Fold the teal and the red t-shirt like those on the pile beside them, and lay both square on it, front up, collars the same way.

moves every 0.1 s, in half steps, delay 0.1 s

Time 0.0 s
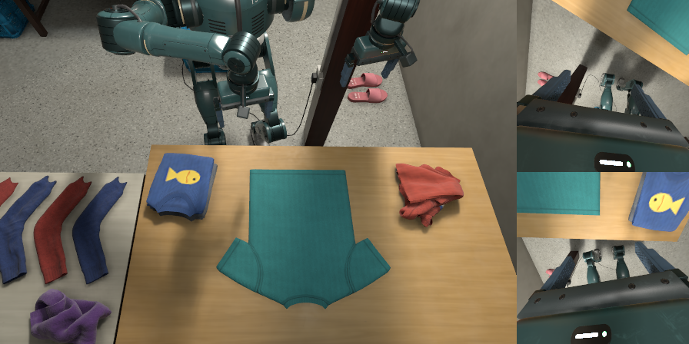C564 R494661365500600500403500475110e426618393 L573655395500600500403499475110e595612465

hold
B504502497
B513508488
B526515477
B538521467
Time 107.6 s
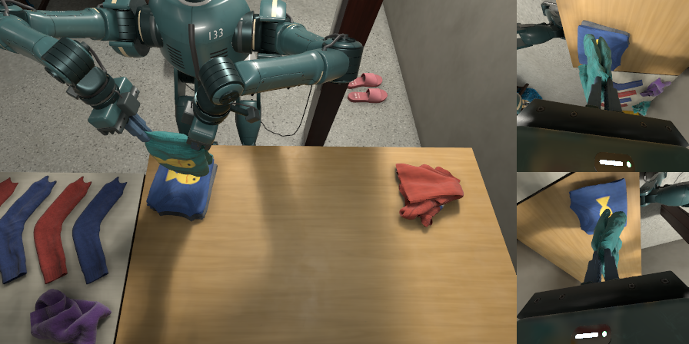C564 R438647342533594490514506599007e363615393 L467647338465594499486494401007e546621376

R481500468493500500500 L481498468493500503500
R482500466493500500500 L482498466493500503500
R483500464493500500500 L482500466493500503500
R483498464493500500500 L484500467493500503500
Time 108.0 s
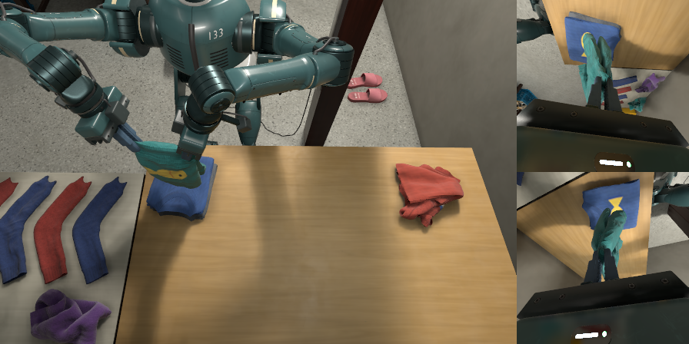C564 R434647334534593485513511599007e363617392 L462647330463593495486489402007e540621373

R486498464493500500500 L487500465494498501500
R489500463493500500500e508500496 L489500463494498501500
R490500462493500500500 L489500463492500502500
R491500463493500500500 L490500462492500502500
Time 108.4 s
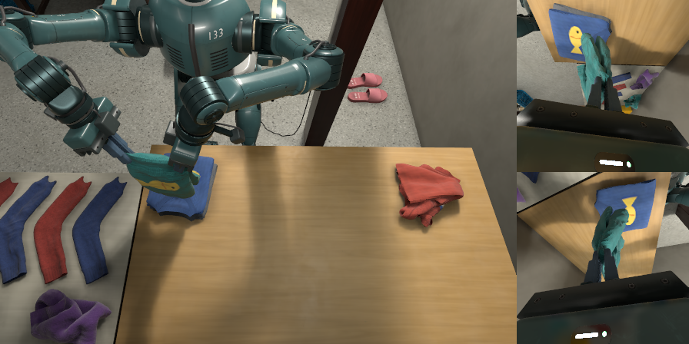C564 R431647327534592481513515598007e364618391 L459647324462592492487486402007e536621372

R492506458493500500500 L493506457492500502500
R493514454492500502500 L493516454492500502500
R495522453490500500500 L494522455492500502500
R496526459490500500500 L495526461492500502500e490508493
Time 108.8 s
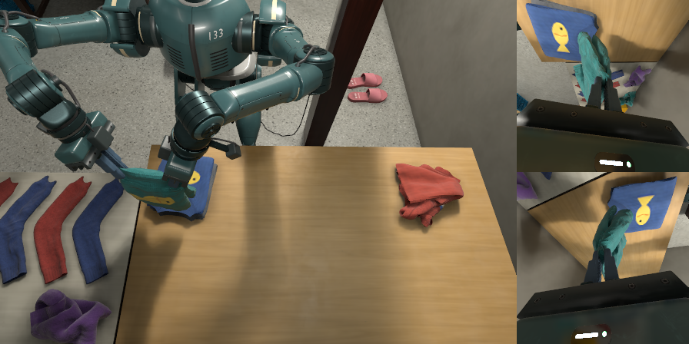C564 R429648319534591477513520597007e367619388 L457649314461591486487480403007e531623370

R496528473493500500500 L498530474492498502500
R498530489494500501500 L500530490
R500534507 L503534507497500501500
R503534521 L504534519
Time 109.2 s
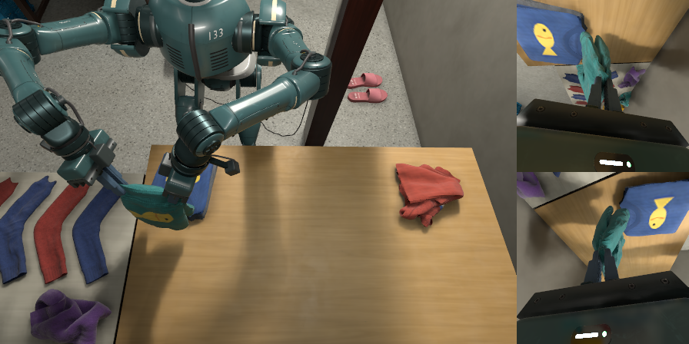C564 R429655312533590472513525596007e366622386 L456655309460590482488475404007e531625369

R504530529 L504530529
R505522532 L504522534
R504518537 L505516535
R504516537 L504514537
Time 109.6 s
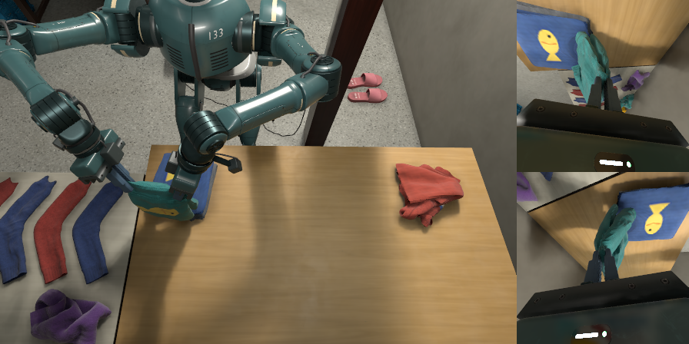C564 R429661318533590471513526596007e362624388 L457661314460590481487474404007e538627369

R504516534e482496517 L504516534498500499500
R503518531498500499500 L503520531
R503518531 L504520529
R503520528 L505520528499500502500
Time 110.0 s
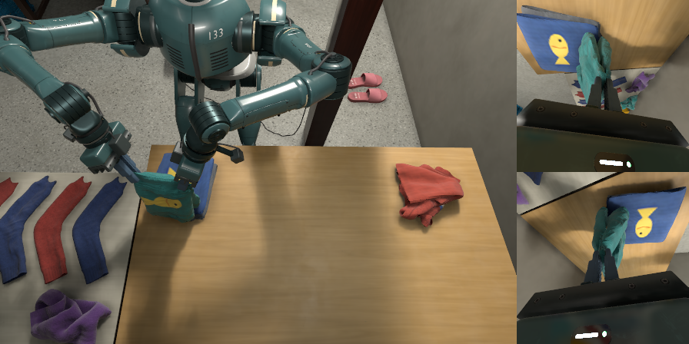C564 R430665325533590471513527596007e357624392 L458665322461590480487473404007e543627371

R504520527499500502500 L505520525497500501500
R503520524 L503520524
R503520524 L502518523
R503520521498500499500 L503520521
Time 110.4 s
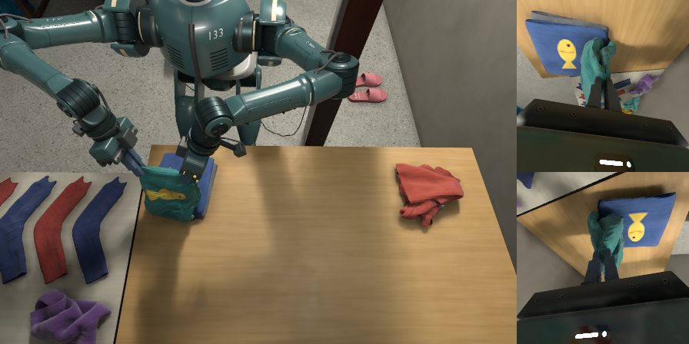C564 R431669331533590470513527595007e354625394 L459669327460589479488472405007e547628373

R503520521 L503520521497500501500
R502518518 L502518518
R502518518497500501500 L503518517
R502516516 L502516516
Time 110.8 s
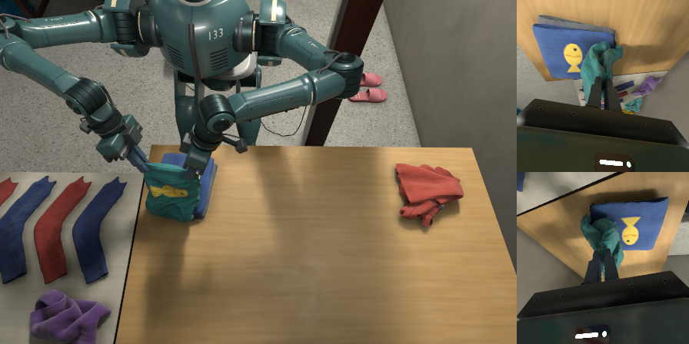C564 R432673335533589469513528595007e352626395 L460673332460589478488471405007e550629374

R502510508 L502510508
hold
R500500500 L500500500
hold
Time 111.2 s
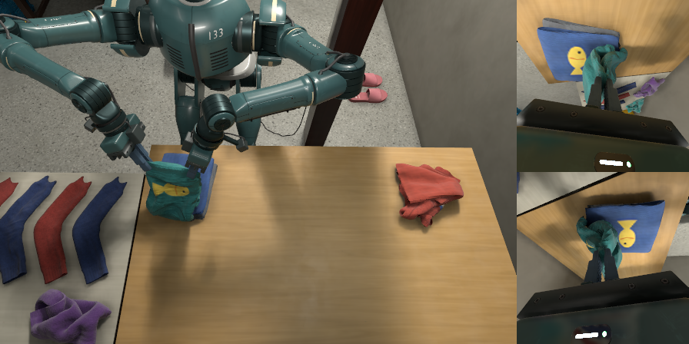C564 R432676337533589468513529595007e351626396 L460676334460589478488471405007e551630374

hold
R500506510 L502506508497500501500e506494506
R502514518 L502512518
R502518526497500501500e493496510 L504518527
R503520528 L504520527497500501500
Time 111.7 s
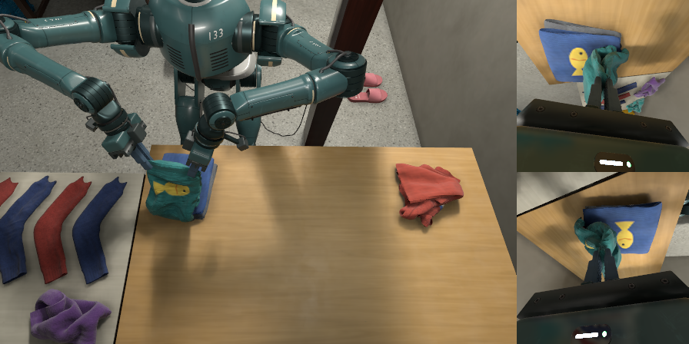C564 R432677339533589468513529595007e351627396 L460677336460589477488470405007e552629375

R503522531 L504524529
R503526531499500502500 L505526532497500501500
R504528534497500501500 L504528534497502501500
R505530535497500501500 L504528534497502501500
